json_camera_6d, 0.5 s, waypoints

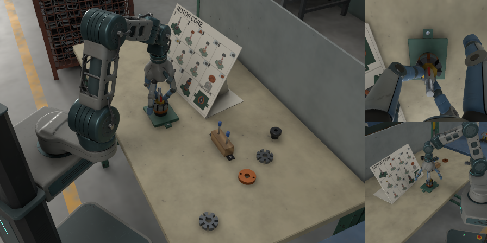R -83 -99 1497, 0 74 67, -94 -24 26, 14, tips 0 -18 158, 98 0 156, 0 15 158, -97 0 156. Base. Camera 1024, 0 -74 -67
{"arm": {"position": [-0.083, -0.099, 1.497], "rotation": [-0.351, 0.631, -0.692, -0.936, -0.235, 0.260], "gripper": 0.014, "thumb": [0.000, -0.018, 0.158], "index": [0.098, 0.000, 0.156], "middle": [0.000, 0.015, 0.158], "ring": [-0.097, 0.000, 0.156]}, "base": [0.000, 0.000, 0.000]}

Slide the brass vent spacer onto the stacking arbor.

{"arm": {"position": [-0.083, -0.097, 1.499], "rotation": [-0.351, 0.631, -0.692, -0.937, -0.235, 0.260], "gripper": 0.142, "thumb": [0.000, -0.092, 0.158], "index": [0.094, 0.000, 0.157], "middle": [0.000, 0.083, 0.161], "ring": [-0.094, 0.000, 0.157]}, "base": [0.000, 0.000, 0.000]}
